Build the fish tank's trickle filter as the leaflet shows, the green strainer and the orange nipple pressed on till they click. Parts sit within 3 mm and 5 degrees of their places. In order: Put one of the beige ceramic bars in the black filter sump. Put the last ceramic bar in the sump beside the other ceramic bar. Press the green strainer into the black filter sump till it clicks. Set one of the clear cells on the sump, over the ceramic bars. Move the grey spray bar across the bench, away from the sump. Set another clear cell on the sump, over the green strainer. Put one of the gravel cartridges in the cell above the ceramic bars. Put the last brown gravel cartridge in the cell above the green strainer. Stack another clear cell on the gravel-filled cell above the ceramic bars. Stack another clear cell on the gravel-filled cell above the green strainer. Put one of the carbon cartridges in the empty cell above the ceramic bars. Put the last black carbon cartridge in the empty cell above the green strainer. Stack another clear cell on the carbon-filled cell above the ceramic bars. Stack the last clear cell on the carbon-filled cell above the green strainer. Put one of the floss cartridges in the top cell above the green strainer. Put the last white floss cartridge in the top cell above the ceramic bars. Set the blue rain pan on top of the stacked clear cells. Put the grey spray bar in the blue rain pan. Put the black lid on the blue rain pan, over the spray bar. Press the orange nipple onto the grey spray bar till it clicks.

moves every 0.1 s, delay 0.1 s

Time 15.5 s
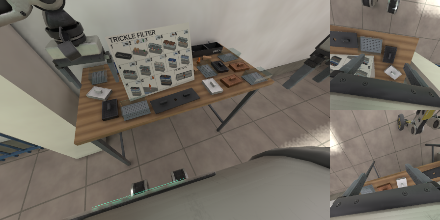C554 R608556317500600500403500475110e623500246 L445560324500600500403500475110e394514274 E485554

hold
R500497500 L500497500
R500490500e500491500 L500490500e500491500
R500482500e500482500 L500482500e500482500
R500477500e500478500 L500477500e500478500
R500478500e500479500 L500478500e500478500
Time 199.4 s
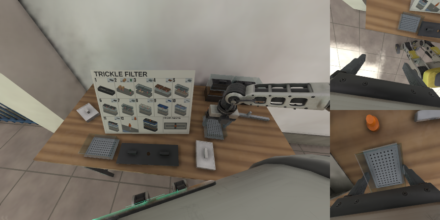C552 R563621321500600500599500487089e618536284 L392554261500600500599500484104e375529197 E485552

R500500500500500500490
R500500500500500500490
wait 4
R500495500
R500490500500499500500
R501482503500497500500
R503474506500495500500
R506469511500491500500
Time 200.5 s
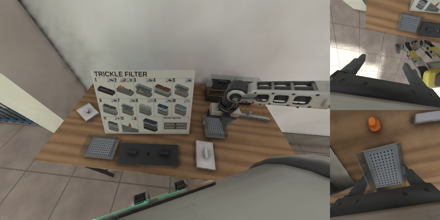C552 R563616321500600500599500489089e618535283 L392554261500600500599500484104e375529197 E485552

R508469515500487500500
R510470518500484500500
R512471519500482500500
R512471520500482500500
R511471520500482500500
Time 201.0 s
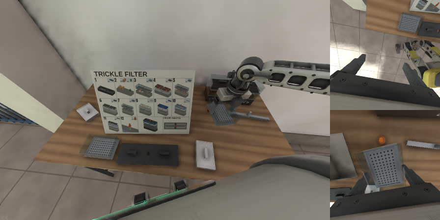C552 R568600329500600500599500515089e620531281 L392554261500600500599500484104e375529197 E485552

R511472520500482500500
R511473520500482499500
R511474521500481499500
R511478520500481500500
R512485520500482500500
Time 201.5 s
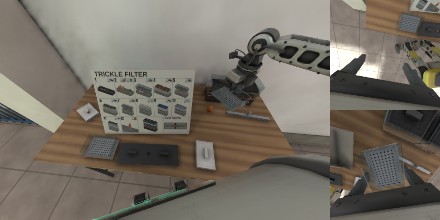C552 R574585340500600500588500548089e619529284 L392554261500600500599500484104e375529197 E485552

R511491520500482500500
R511496520500482500500
R511499520501482500500e495498509
R512500520501482500500e494497510
R512499520500481500500
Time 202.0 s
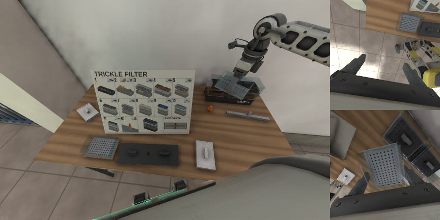C552 R580580351500600500566501575089e616528288 L392554261500600500599500484104e375529197 E485552

R512500520500481500500
R511500520501482500500
R511500520501482500500
R511499520500482499500
R510499518500483499500
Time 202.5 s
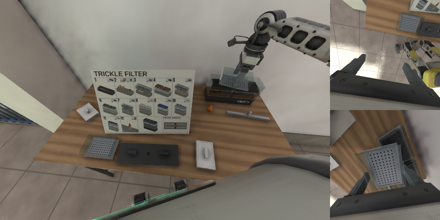C552 R587580362499600500537501593089e612528294 L392553261500600500599500484104e375529197 E485552

R509500515500485500500
R507500511501490500500
R504500507501494500500
R501499503500497500500
hold
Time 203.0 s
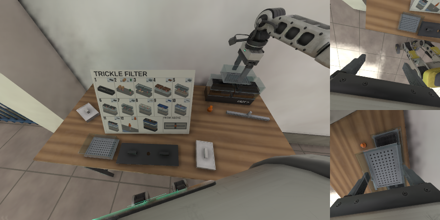C552 R591580369500600500514500599089e608528299 L392553261500600500599500484104e375529197 E485552

R500500500
hold
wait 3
R496501503
R491503507
R485505512
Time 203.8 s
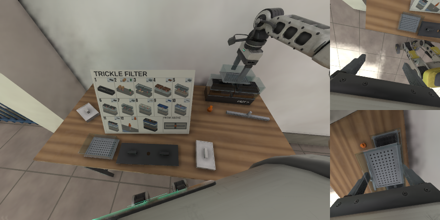C552 R590580371499600500513500599089e607529300 L392553261500600500599500484104e375529198 E485552

R483507514
R485508512
R489508509
R495509505
R499510501
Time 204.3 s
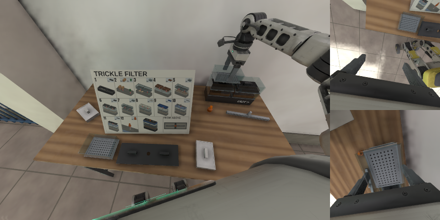C552 R583584377499600499513501599089e600530306 L392553261500600500599500484104e375529197 E485552

R500508500501500500500
R500505500
R500502500
hold
hold
R500502500500500500514
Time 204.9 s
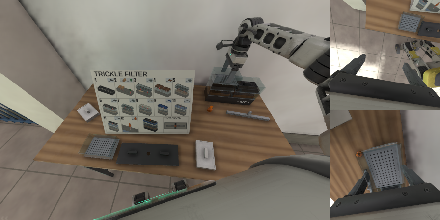C552 R583587377500600500513500599089e599531307 L392553261500600500599500484104e375529198 E485552

hold
hold
hold
R500497500
R500494500
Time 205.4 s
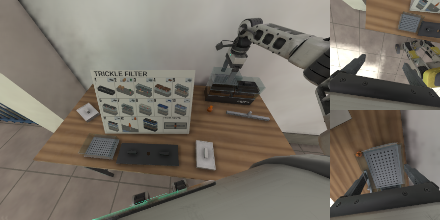C552 R583588377500600500513500599103e599532307 L392553261500600500599500484104e375529198 E485552

R499486499
R497476498
R492470494
R485469488500500502500
R476472480500500503500
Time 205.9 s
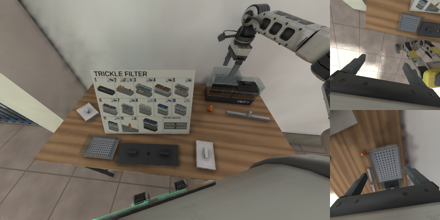C552 R580577375499600500513500599103e600528306 L392553261500600500599500484104e375529197 E485552

R468478474500500503500
R463482471500500504500
R461484470500499504500e506494492
R460484470500499504500
R459484470500500505500
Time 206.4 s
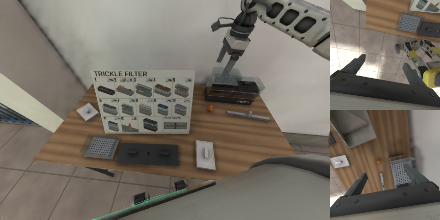C552 R561565360493600502513499599103e605525302 L392553261500600500599500484104e375529198 E485552

R458483470500500505500
R457483470500500505500
R456483471500500505500
R457485472500500504500
R457488472500499504500
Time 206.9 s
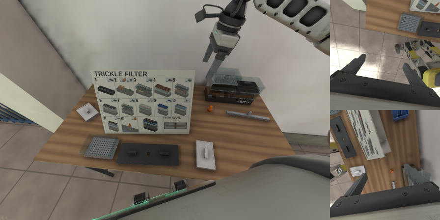C552 R538556344485599503513499599103e604523303 L392553261500600500599500484104e375529198 E485552

R456491472500499505500
R454495473500500505500e482493513
R454499473500500505500
R454504474500499505500
R455510476500499505500
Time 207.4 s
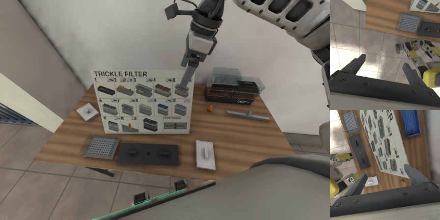C552 R514553329477597503512499599103e595521310 L392553261500600500599500484104e375529198 E485552

R457517477500500505500
R458523478500500505500
R459527480500500504500
R459528481500500504500
R459528481501499504500
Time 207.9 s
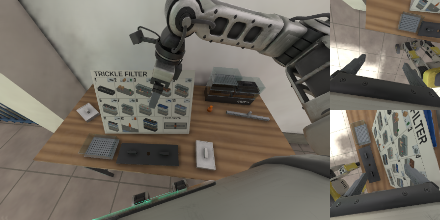C552 R490565318469595504512500599103e580525318 L392553261500600500599500484104e375529197 E485552

R459528481501499505500
R459528482501500505500
R459528483500500504500
R458528484500500504500e462516501
R458528485501500504500e463515499
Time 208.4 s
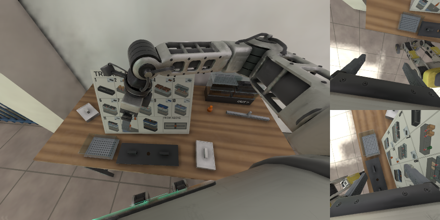C552 R467580308462592504511501599103e560534322 L392553261500600500599500484104e375529197 E485552

R458528485501500504500
R458528486501500504500
R458528487501500505500
R458528487501500505500
R459527488501500504500
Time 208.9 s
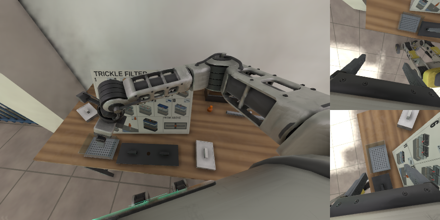C552 R444595299455589505511500599103e539544319 L392553261500600500599500484104e375529198 E485552

R463525490501500504500
R471520493
R482513496500500502500
R490506499
hold
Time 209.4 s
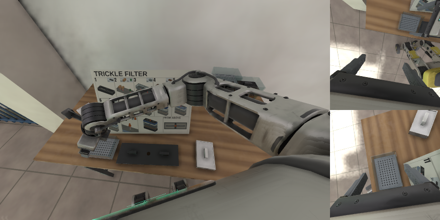C552 R428606295451587505511500599103e525552312 L392553261500600500599500484104e375529198 E485552

hold
R500501501
hold
hold
hold
R500507500
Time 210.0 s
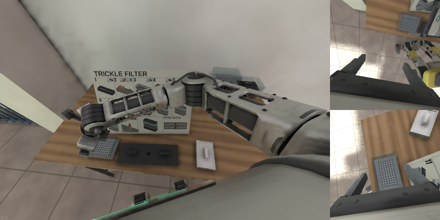C552 R427606295450587505511500599103e524552311 L392553261500600500599500484104e375529198 E485552

R501515501
R501523501
R501526500
R500520500
R500512500
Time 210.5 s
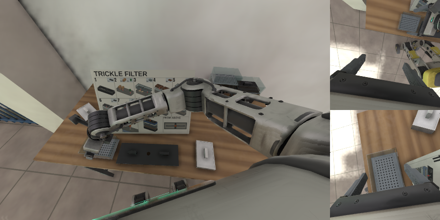C552 R428615295450587505511500599103e524556310 L392553261500600500599500484104e375529197 E485552

R500507500
R500505500
R500503500
hold
hold
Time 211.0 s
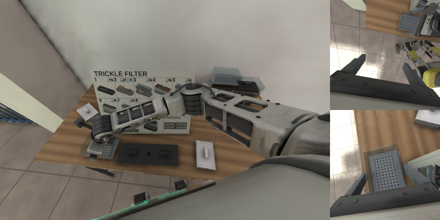C552 R428619295450587505511500599103e524559308 L392553261500600500599500484104e375529198 E485552

hold
R500500500501500500460
R500500500501500500460
R500500500500500500460
R500500500500500500490
R500500500500500500490
R500500500500500500490
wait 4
R500496500
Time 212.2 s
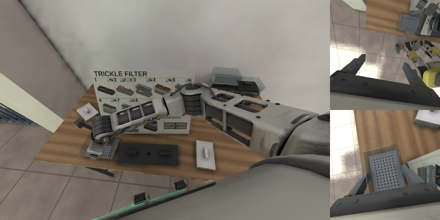C552 R428619295450587506511500599089e524559308 L392553261500600500599500484104e375529198 E485552

R501490500
R504480502500502500500
R509472504500504500500
R516465507500508500500e513481514
R523462510500511500500e518481515
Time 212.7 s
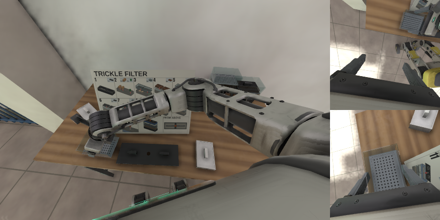C552 R430611296451587507514499599089e526555311 L392553261500600500599500484104e375529198 E485552

R528461512500513500500e522483514
R532462514500515500500e522484512
R533462514500516500500e522483511
R533463514500516500500e522482510
R533463514500516499500
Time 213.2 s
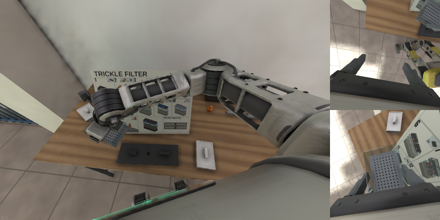C552 R445590302453586520538500592089e538546318 L392553261500600500599500484104e375529197 E485552

R534464514499516499500
R535465515499517500500
R535467515500517500500
R536469515500517499500
R537472515500517499500
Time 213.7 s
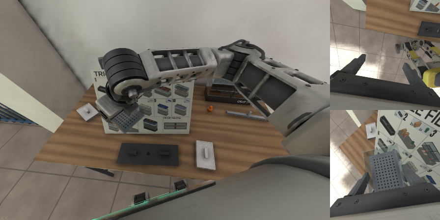C552 R464571310461586532564500576089e550536322 L392553261500600500599500484104e375529197 E485552

R537474515500517500500
R537476515500518500500e523484500
R537477515500518499500e526473499 Le500500501
R537478515500517499500e530465496
R537478515500517500500e530469493
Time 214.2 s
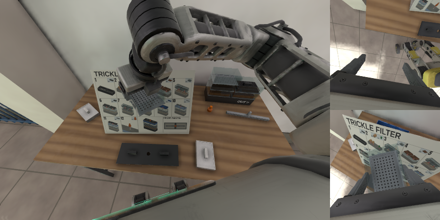C552 R484557318474586543586500552089e563526322 L392554261500600500599500484104e375529197 E485552

R537480514500518500500e529473491
R537484514500518500500e529477489
R537488514499517499500e529479487
R538493514499517499500e529484486
R538497513500517500500e527494487
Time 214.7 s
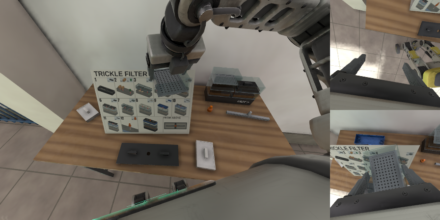C552 R505547325489587549598500521089e579512316 L392553261500600500599500484104e375529198 E485552

R537499513500517500500e525501488
R537500513500517500500e522503488
R537500513500517500500e523497485
R537499513500517499500e521495485
R534499512500516499500e518499487
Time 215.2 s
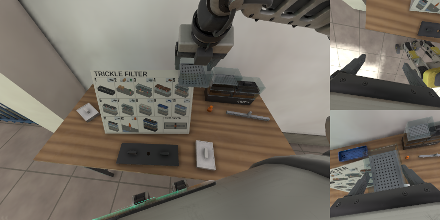C552 R525547332505587549599500489089e594510309 L392553261500600500599500484104e375529197 E485552

R529500510501513500500
R521499507501509500500
R513500504500506500500
R505500502
hold
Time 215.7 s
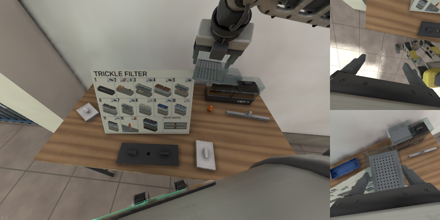C552 R539547337516587547595500468089e601511303 L392553261500600500599500484104e375529198 E485552

hold
hold
hold
B501500495
B504500481
R501500500 B507500463
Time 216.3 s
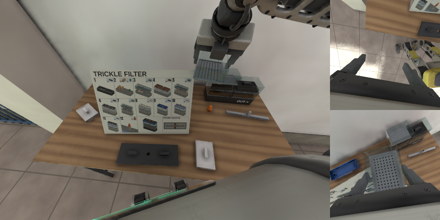C552 R539546337516587547595500467089e601511304 L392553261500600500599500484104e375529197 E485552

L501500502 B510500451
R501500500500501500500 B510499450
B508499459
B505500476
hold
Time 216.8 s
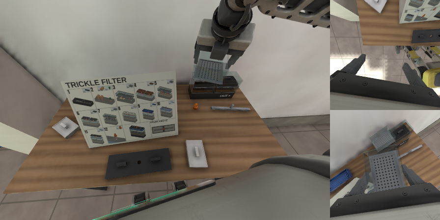C552 R540547337516587547594500467089e600511304 L392553261500600500599500484104e375529196 E485552

R498499500 L499500498
hold
L500500500
R501500500500499500500
hold
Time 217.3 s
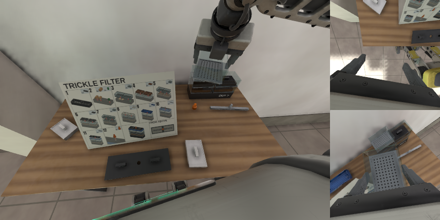C552 R539546337517587547594500467089e601511304 L392553261500600500599500484104e375529198 E485552

R500500500500500500500
hold
hold
hold
R502501502500502500500
R504502505500504500500
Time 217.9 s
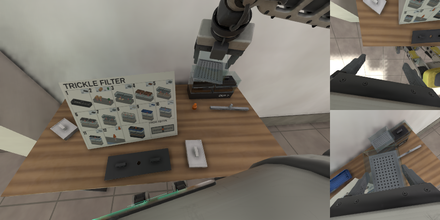C552 R539547337517587547594500467089e601511303 L392553261500600500599500484104e375529198 E485552

R507505509500508500500
R511507512500512500500
R513509515500515500500
R515510517500516500500e497500502
R515510518500517500500e497495501
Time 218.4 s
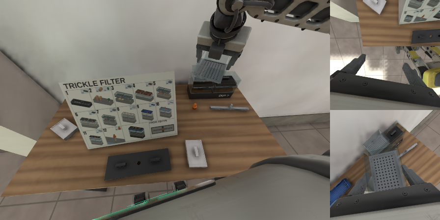C552 R544550343525587543587500451089e601513304 L392553261500600500599500484104e375529198 E485552

R515509518501517500500e496496502
R515510518501517500500
R515510517500517500500
R515511517500517500500
R515511517500517499500
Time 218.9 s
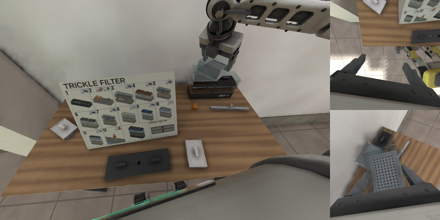C552 R553556352537587533567500425089e598512306 L392553261500600500599500484104e375529198 E485552

R515510517500518499500e491498506
R514510517501517500500e491495505
R514509517501517500500e492499505
R514510517500517500500e490503507
R514510517500517500500
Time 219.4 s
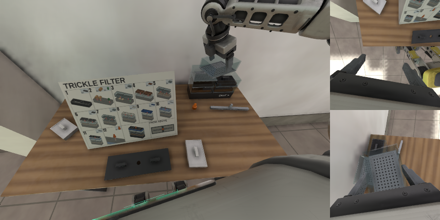C552 R561561362546586519538500408089e594512309 L392553261500600500599500484104e375529198 E485552

R514510517500517500500
R513509515501515500500
R510508513501513500500
R507505509500509500500
R504503505500506500500
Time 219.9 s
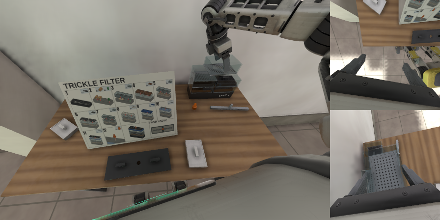C552 R568567370550587504509500400089e588515313 L392553261500600500599500484104e375529198 E485552

hold
hold
hold
R501500501
hold
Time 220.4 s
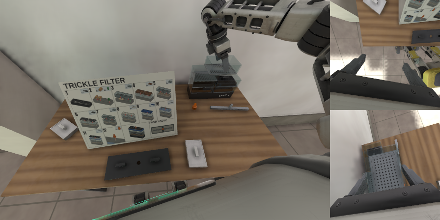C552 R569568372550587502504500400089e586516314 L392553261500600500599500484104e375529198 E485552

R500500500
hold
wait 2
R506501504
R514502508
R524504514
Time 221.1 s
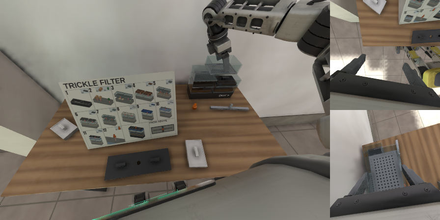C552 R571568373550587502504500400089e586516314 L392553261500600500599500484104e375529198 E485552

R530504518
R533505520
R532505520
R525505516
R517507511
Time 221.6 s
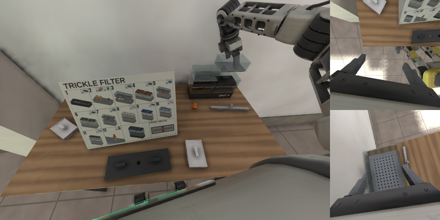C552 R587571383550587501503499400089e586518314 L392553261500600500599500484104e375529198 E485552

R508516505
R502525502
R500526500
R499521500
R499516500
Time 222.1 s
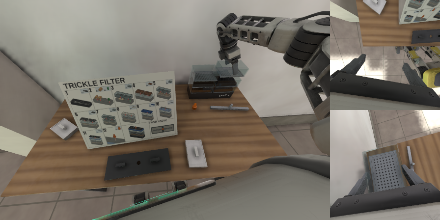C552 R591581385550587502504500400089e585523315 L392553261500600500599500484104e375529198 E485552

R500512500
R500508500
R500505500
hold
hold
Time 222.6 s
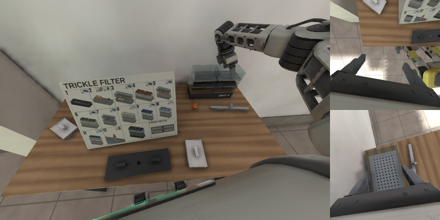C552 R591586385550587502504500400089e584526316 L392553261500600500599500484104e375529198 E485552

R500502500500500500515
hold
R500501500
hold
R500498500
R500494500
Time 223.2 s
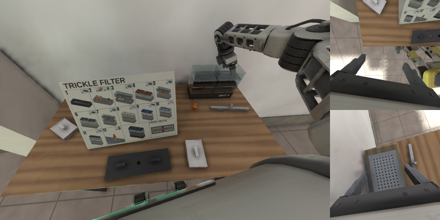C552 R591587385550587502504500400104e584526316 L392553261500600500599500484104e375529198 E485552

R500487500
R499478499500499500500
R496474494500497501500
R493474488500494503500
R489482481499491505500
